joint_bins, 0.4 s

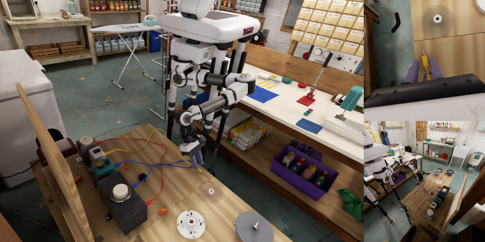R joints -100 102 99 125 113 87 -114, 558 358 35, 4 49 -87, 100 -6 1, 28. Torso joints 615. Base. Camera 1139 639 710, -68 -46 -58, -61 79 9

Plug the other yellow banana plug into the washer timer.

128 126 131 127 131 126 128 64 128 128 128 128
